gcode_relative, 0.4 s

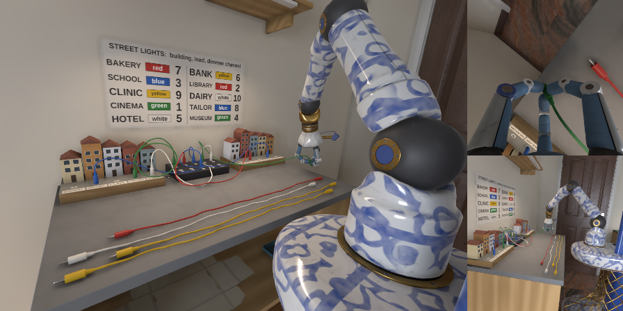R 468 -357 41, 3 -30 -95, -9 95 -30, 8, tips 0 -11 141, 12 5 132, -11 4 132. Base. Camera -41 406 279, 79 -57 -25, -57 -82 4

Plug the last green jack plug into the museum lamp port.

G91 G1 X2.5 Y0.6 Z4.6 A0.3 B-0.6 C-1.5 S0.0
